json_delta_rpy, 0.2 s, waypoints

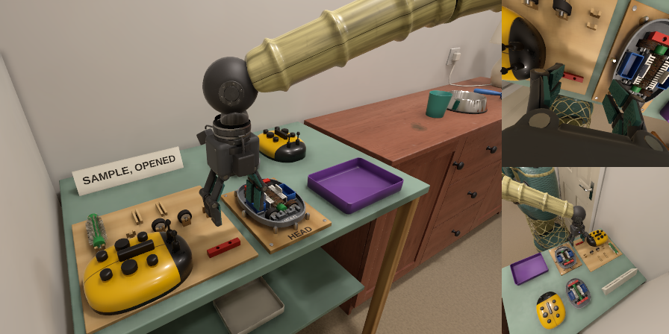R 700 -130 891, 0 1 -100, -22 -97 -1, 78. Camera 336 172 1244, 63 -60 -49, -69 -72 -1

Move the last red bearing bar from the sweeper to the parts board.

{"arm": {"position": {"x": 29.9, "y": -43.5, "z": 2.7}, "rotation": {"roll": -0.1, "pitch": -0.2, "yaw": -0.1}}}
